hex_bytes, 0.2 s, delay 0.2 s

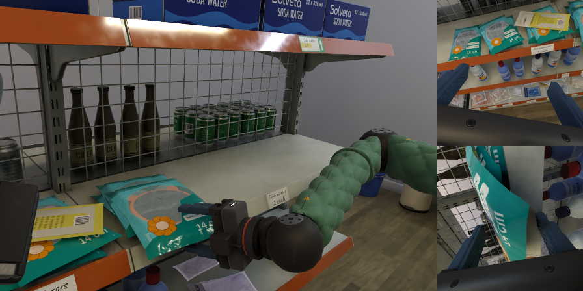R -35 345 558, -82 24 51, 21 97 -12, 70. L -149 74 94, -55 59 59, 83 33 45, 110. Camera 370, 2 30 95, 100 -6 0

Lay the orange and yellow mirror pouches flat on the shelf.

7F97FB7FE7F5801801EB4800800800800800800000
